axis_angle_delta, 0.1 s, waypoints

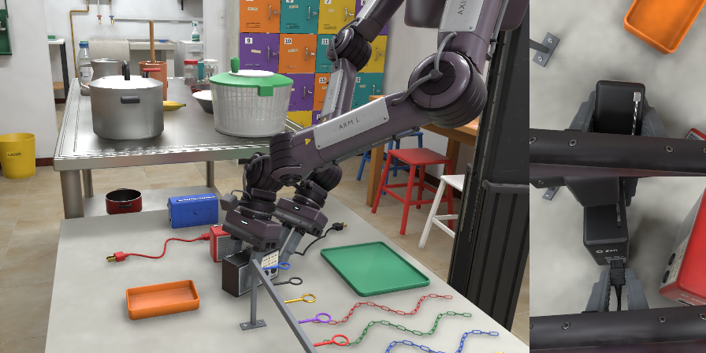R 386 174 26, 42 50 -76, 77 -64 0, 18. L 458 270 31, 21 25 -95, 76 -64 0, 45. Base. Camera 361 1094 515, 6 -95 -32, -100 -8 3

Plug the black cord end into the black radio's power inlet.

right position: 0.7 0.8 0.0; rotation: -0.86 -0.45 -0.22 0.4; gripper: 0.0
left position: -0.4 -0.6 0.0; rotation: -0.69 0.66 -0.30 1.5; gripper: 3.5
base: 0.0 0.0 0.0
